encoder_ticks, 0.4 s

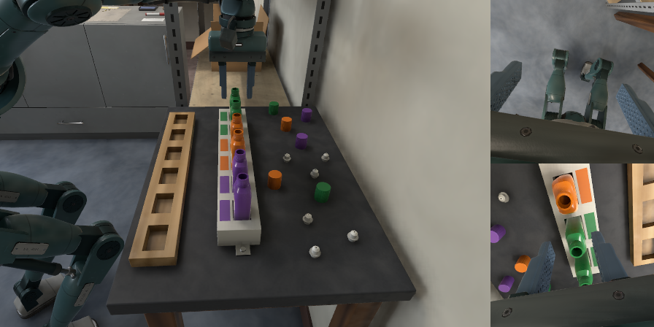R joints -29 124 21 81 -58 84 -43, 453 -474 149, 0 0 -100, -73 68 0, 44. L joints 151 25 -120 87 -38 97 -130, 398 124 319, 0 0 -100, 0 -100 0, 110. Torso joints 253. Base. Camera 16 -906 420, 59 54 -60, 69 -72 3
1722,3463,2292,2970,1383,3003,1562,44,3763,2331,687,3035,1620,3151,573,110,253,0,0,2048

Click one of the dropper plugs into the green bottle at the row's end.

1773,3423,2260,2985,1354,3025,1544,44,3764,2331,687,3035,1620,3151,573,110,253,0,0,2048
